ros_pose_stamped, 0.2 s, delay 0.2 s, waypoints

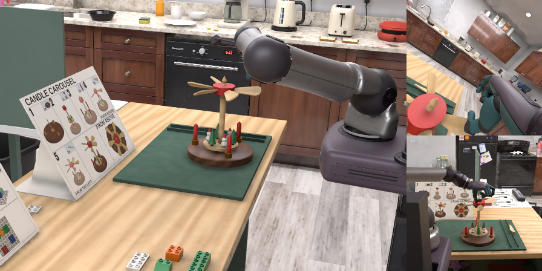R 434 -248 281, 6 -42 -90, 5 -90 43, 28, tips 16 17 107, 16 77 107, 7 44 74, -10 40 66, -22 39 60. Base. Camera -16 1450 689, 31 -89 -33, -94 -35 4
pose: {position: {x: 0.4338, y: -0.2484, z: 0.2807}, orientation: {x: 0.975, y: 0.029, z: 0.025, w: 0.218}}
gripper: {position: 0.0283}
thumb: {thumb_x: 0.0160, thumb_y: 0.0167, thumb_z: 0.1070}
index: {index_x: 0.0164, index_y: 0.0766, index_z: 0.1073}
middle: {middle_x: 0.0066, middle_y: 0.0435, middle_z: 0.0736}
ring: {ring_x: -0.0099, ring_y: 0.0400, ring_z: 0.0656}
little: {little_x: -0.0217, little_y: 0.0388, little_z: 0.0598}
base: {forward: 0.0000, left: 0.0000, turn_left: 0.000}

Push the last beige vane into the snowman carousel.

pose: {position: {x: 0.4601, y: -0.3023, z: 0.2646}, orientation: {x: 0.986, y: 0.029, z: 0.058, w: 0.156}}
gripper: {position: 0.0286}
thumb: {thumb_x: 0.0160, thumb_y: 0.0168, thumb_z: 0.1070}
index: {index_x: 0.0164, index_y: 0.0766, index_z: 0.1072}
middle: {middle_x: 0.0066, middle_y: 0.0430, middle_z: 0.0728}
ring: {ring_x: -0.0099, ring_y: 0.0399, ring_z: 0.0651}
little: {little_x: -0.0214, little_y: 0.0388, little_z: 0.0599}
base: {forward: -0.0004, left: -0.0001, turn_left: 0.000}
